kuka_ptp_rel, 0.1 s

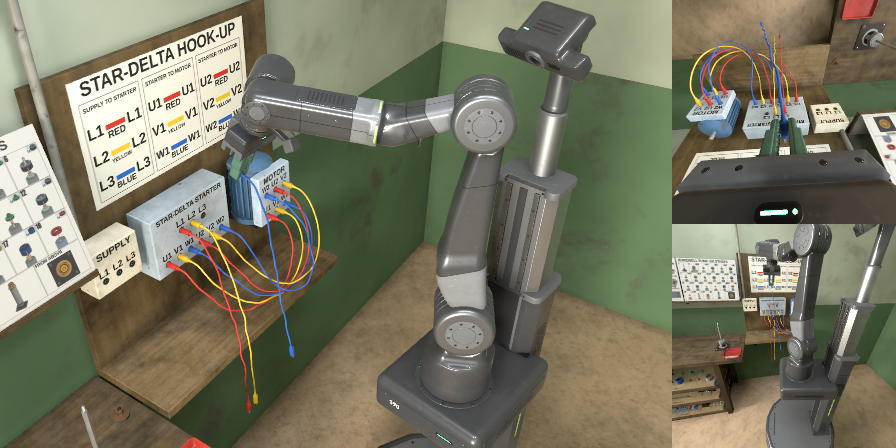R joints 55 9 74 -9 75 25, 241 -438 1251, 8 -39 -92, 98 18 1, 12. Torso joints 437. Base. Camera 939 465 1903, -60 -56 -57, -68 73 0

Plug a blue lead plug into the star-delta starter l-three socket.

PTP_REL {A1 3.21, A2 1.16, A3 1.87, A4 1.72, A5 -1.60, A6 -3.06}
GRIP(0.5)
